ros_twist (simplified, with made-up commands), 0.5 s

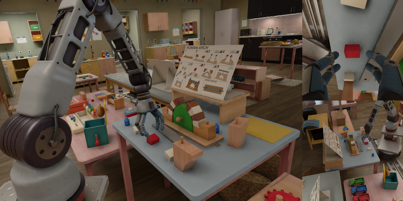R 683 -268 61, -19 -15 -97, 62 -78 0, 66, tips 18 -41 146, 18 41 147, -18 41 147, -18 -41 146. Base. Camera -126 -319 472, 95 5 -31, 2 -100 -9

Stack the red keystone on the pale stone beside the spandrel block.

twist: {linear: {x: 0.000, y: 0.000, z: -0.041}, angular: {x: 0.00, y: 0.00, z: 0.00}}
gripper: {position: 0.055}
thumb: {thumb_x: 0.000, thumb_y: 0.012, thumb_z: 0.000}
index: {index_x: 0.000, index_y: -0.012, index_z: 0.000}
middle: {middle_x: 0.000, middle_y: -0.011, middle_z: 0.000}
ring: {ring_x: 0.000, ring_y: 0.012, ring_z: 0.000}
cmd_vel: {linear: {x: 0.000, y: 0.000}, angular: {z: 0.000}}
